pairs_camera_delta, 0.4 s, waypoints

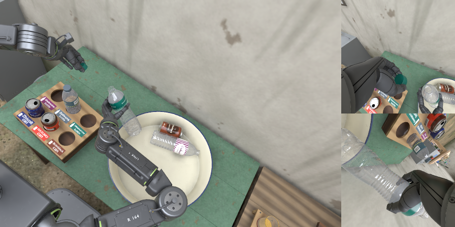R -195 -41 958, 54 -67 50, -80 -24 55, 51, tips 13 8 105, 18 72 106, 4 72 106, -10 72 103, -23 78 90. L -303 -161 820, 42 57 71, 28 66 -70, 22, tips 13 -22 104, 18 -57 106, 3 -57 105, -11 -51 102, -24 -53 92. Base. Camera 1119, 18 -48 -86

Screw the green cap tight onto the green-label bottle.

R: position x=-43 y=-38 z=-31 rotation rx=+0.7 ry=+5.9 rz=-9.8 grip=-15 thumb thumb_x=+0 thumb_y=+24 thumb_z=-3 index index_x=+0 index_y=-11 index_z=+0 middle middle_x=+0 middle_y=-9 middle_z=-1 ring ring_x=+0 ring_y=-6 ring_z=-1 little little_x=+0 little_y=-1 little_z=+1 | L: position x=+11 y=+15 z=+18 grip=-15 thumb thumb_x=+3 thumb_y=-26 thumb_z=-10 index index_x=-1 index_y=+18 index_z=-6 middle middle_x=+1 middle_y=+9 middle_z=-3 ring ring_x=+0 ring_y=-1 ring_z=+0 little little_x=+0 little_y=-1 little_z=+0 | base forward=+0 left=+0 turn_left=+0.0
